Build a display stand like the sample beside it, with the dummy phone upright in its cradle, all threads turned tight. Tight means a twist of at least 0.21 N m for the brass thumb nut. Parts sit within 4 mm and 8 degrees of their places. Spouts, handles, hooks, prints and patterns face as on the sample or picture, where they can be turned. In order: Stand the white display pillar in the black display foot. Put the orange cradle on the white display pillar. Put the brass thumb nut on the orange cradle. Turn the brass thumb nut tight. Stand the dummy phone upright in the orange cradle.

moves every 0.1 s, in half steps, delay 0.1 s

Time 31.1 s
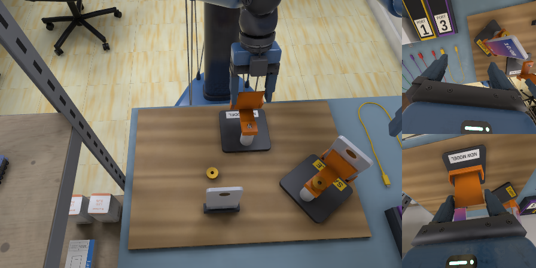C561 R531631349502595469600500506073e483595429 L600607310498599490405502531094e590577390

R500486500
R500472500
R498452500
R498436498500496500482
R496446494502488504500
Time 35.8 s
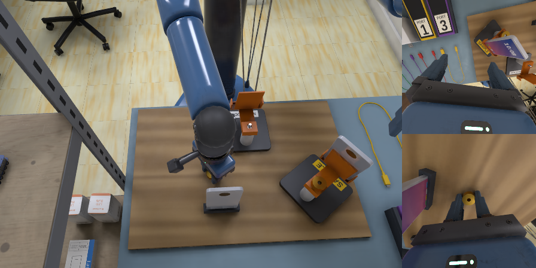C561 R509663316500600500442500582029e488579389 L600607310498599490405502531094e590577390

R502454504500496500500
R506438506500494500500
R510438512500488500500
R516444516500480500500
R524446522500470500500
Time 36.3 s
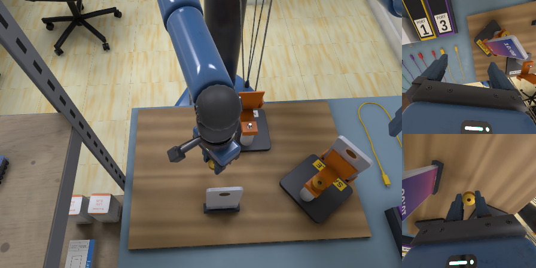C561 R510650318500600500436500577029e487582394 L600607310498599490405502531094e590577390

R529442529500462500500
R535446537502454500500
R541454543502448500500
R541466543500446500500
R541476543500446500500
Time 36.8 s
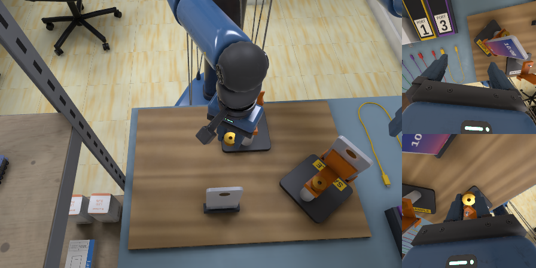C561 R520636327500600500410500544029e489586400 L600607310498599490405502531094e590577390

R541484539500448500500
R537492537502452500500
R531498531502460500500
R524504524500468500500
R518510518500476500500
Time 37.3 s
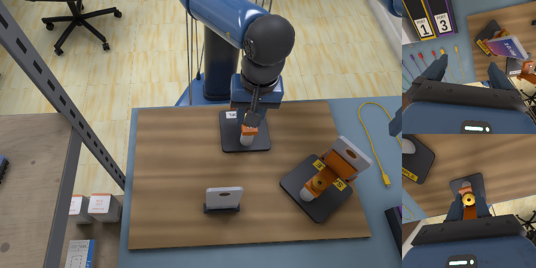C561 R530633337500600500400500501029e492588406 L600607310498599490405502531094e590577390

R512514512500484498500
R506518508500492498500
R502520504
R500514500500500500500
R500504500
